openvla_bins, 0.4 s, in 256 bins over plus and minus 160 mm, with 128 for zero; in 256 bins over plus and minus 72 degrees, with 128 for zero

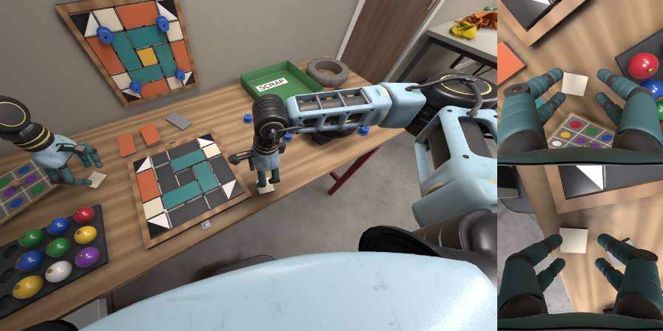R 39 25 531, -1 53 85, -33 -80 50, 43, tips 19 -29 131, 19 30 131, -19 29 131, -19 -29 131. L -473 20 519, 2 54 84, -8 84 -54, 41, tips 19 29 131, 19 -29 131, -19 -29 131, -19 30 131. Base. Head -14 57. Camera 532, 0 -54 -84

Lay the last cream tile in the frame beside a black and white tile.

130 130 127 128 128 128 98 128 128 128 128 128 128 128 128 128 128 128 128 113 127 138 128 132 134 94 128 128 128 128 128 128 128 128 128 128 128 128 128 128 128 128 128
